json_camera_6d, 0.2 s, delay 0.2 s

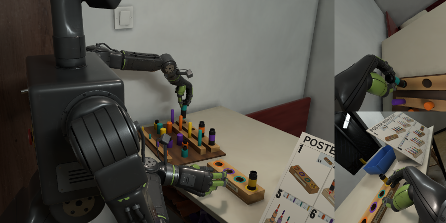R 149 186 1076, 67 3 74, 72 25 -65, 32, tips 15 23 124, 23 70 126, 6 71 125, -10 40 66, -21 39 60. L 73 -35 1563, -2 93 36, -64 27 -72, 16, tips 15 -32 124, 24 -63 126, 6 -63 125, -10 -40 62, -21 -40 55. Base. Camera 1405, 2 -93 -36
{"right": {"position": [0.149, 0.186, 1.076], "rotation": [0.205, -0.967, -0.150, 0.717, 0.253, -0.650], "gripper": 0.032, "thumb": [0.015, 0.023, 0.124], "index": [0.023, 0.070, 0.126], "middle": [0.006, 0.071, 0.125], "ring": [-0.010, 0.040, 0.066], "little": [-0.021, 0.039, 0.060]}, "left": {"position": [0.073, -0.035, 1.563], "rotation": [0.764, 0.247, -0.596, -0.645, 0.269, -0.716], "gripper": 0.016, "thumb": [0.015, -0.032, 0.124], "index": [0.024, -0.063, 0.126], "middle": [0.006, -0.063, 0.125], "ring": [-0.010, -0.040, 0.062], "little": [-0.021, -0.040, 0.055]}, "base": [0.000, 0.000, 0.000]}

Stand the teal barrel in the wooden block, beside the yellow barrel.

{"right": {"position": [0.149, 0.186, 1.076], "rotation": [0.205, -0.967, -0.150, 0.717, 0.253, -0.650], "gripper": 0.032, "thumb": [0.015, 0.023, 0.124], "index": [0.023, 0.070, 0.126], "middle": [0.006, 0.071, 0.126], "ring": [-0.010, 0.040, 0.066], "little": [-0.021, 0.039, 0.060]}, "left": {"position": [0.099, -0.052, 1.478], "rotation": [0.734, 0.258, -0.628, -0.679, 0.252, -0.690], "gripper": 0.001, "thumb": [0.016, -0.045, 0.120], "index": [0.022, -0.054, 0.123], "middle": [0.005, -0.057, 0.122], "ring": [-0.010, -0.041, 0.057], "little": [-0.021, -0.040, 0.053]}, "base": [0.000, 0.000, 0.000]}
